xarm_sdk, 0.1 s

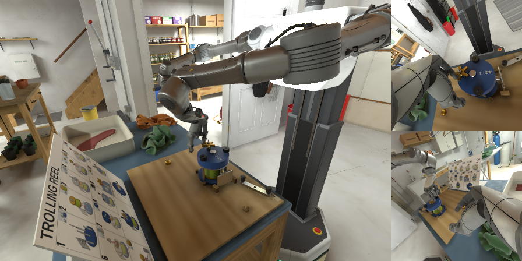R 537 -301 213, -41 71 -57, 87 50 0, 21, tips 14 25 134, 17 77 135, 7 47 80, -11 44 71. L 586 10 150, 6 4 -100, 86 51 7, 38, tips 12 -12 134, 16 -84 135, 7 -47 80, -11 -44 71. Base. Camera 852 558 498, -39 -82 -43, -89 45 -4
right.set_servo_cartesian([537.0, -301.2, 212.8, -179.8, -55.1, 119.8])
right.set_gripper_position(171)
right.move_thumb(14.3, 24.5, 134.2)
right.move_index(16.6, 76.6, 135.3)
right.move_middle(6.6, 46.6, 80.1)
right.move_ring(-10.8, 43.9, 71.3)
left.set_servo_cartesian([586.1, 9.5, 149.5, 175.8, -0.5, 120.7])
left.set_gripper_position(308)
left.move_thumb(12.3, -11.9, 133.8)
left.move_index(16.4, -84.4, 135.4)
left.move_middle(7.0, -47.1, 79.7)
left.move_ring(-10.7, -43.6, 70.9)
base.move(0.0, 0.0, 0.0)

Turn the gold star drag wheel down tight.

right.set_servo_cartesian([536.8, -300.8, 212.8, -179.8, -55.1, 119.8])
right.set_gripper_position(170)
right.move_thumb(14.4, 24.4, 134.2)
right.move_index(16.1, 76.8, 135.2)
right.move_middle(6.6, 46.8, 80.4)
right.move_ring(-10.8, 44.0, 71.0)
left.set_servo_cartesian([566.1, 9.0, 148.5, 176.2, -0.2, 121.1])
left.set_gripper_position(333)
left.move_thumb(12.6, -11.2, 134.1)
left.move_index(15.4, -90.5, 135.4)
left.move_middle(7.0, -47.4, 79.2)
left.move_ring(-10.7, -43.1, 71.2)
base.move(0.0, -0.1, 0.0)
